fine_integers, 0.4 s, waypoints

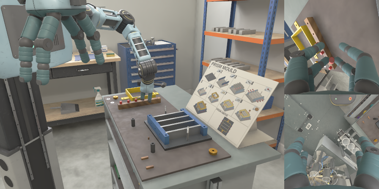R 429 -195 456, 0 0 -100, 0 100 0, 112, tips 19 -66 131, 19 66 131, -19 66 131, -19 -66 131. L 238 487 111, -27 47 -84, 23 -82 -53, 29, tips 18 23 131, 19 -23 131, -19 -12 129, -19 13 129. Base. Camera 709 -457 539, -44 82 -37, 89 46 -3
42870,-19529,45593,39,31403,-14,11170,1858,-6585,13116,1857,6569,13121,-1857,6569,13121,-1857,-6569,13122,23787,48701,11074,-25623,-4082,2774,2901,1814,2269,13142,1857,-2252,13148,-1857,-1209,12932,-1857,1301,12946,0,0,0

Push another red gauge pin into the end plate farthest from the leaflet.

42849,-19531,45605,37,31398,-15,11170,1858,-6583,13116,1857,6567,13123,-1857,6567,13123,-1857,-6567,13123,25700,42991,10860,-26602,7799,3244,2894,1816,2224,13069,1857,-2281,13155,-1857,89,12350,-1857,-38,12367,-11,-11,-1
